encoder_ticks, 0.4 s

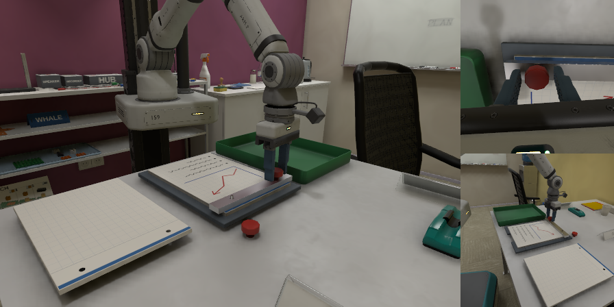R joints -9 52 85 0 43 167, 672 102 57, 0 0 -100, 38 -93 0, 46. Torso joints 486. Base. Camera 1188 -293 318, -83 45 -32, 47 88 1
1940,2637,3012,2047,2539,3952,46,486,0,0,2048

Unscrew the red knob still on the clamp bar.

1940,2637,3013,2047,2540,3952,22,486,0,0,2048
